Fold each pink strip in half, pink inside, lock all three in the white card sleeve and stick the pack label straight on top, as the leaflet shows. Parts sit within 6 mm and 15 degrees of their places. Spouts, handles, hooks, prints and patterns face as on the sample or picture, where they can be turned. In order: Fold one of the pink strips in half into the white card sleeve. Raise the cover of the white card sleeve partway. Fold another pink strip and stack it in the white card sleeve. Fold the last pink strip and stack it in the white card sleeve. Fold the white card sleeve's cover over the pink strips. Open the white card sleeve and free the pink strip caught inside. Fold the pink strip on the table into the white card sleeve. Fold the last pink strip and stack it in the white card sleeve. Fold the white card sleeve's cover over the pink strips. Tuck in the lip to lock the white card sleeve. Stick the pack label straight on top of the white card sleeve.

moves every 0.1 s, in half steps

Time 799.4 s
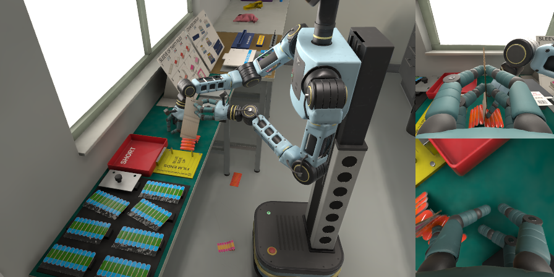C537 R456714551471595487438492578012t518502626i519530631m481496621r481416621e542663587 L483670530405502532532500595000t519506630i519495630m481497630r481508630e580687453

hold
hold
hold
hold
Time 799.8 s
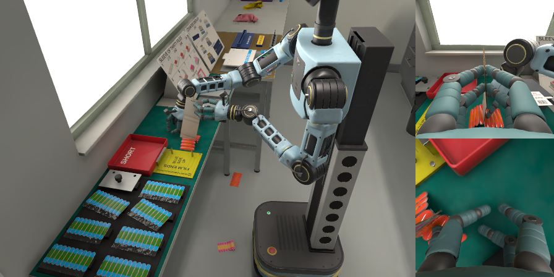C537 R456714551471595487438492578012t518502626i519530631m481496621r481416621e542663587 L483670530405502532532500595000t519506630i519495630m481497630r481508630e580687453

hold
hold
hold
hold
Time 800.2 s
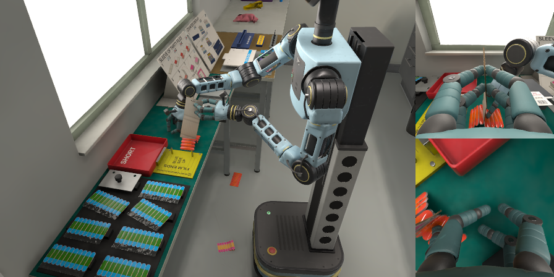C537 R456714551471595487438492578012t518502626i519530631m481496621r481416621e542663587 L483670530405502532532500595000t519506630i519495630m481497630r481508630e580687453

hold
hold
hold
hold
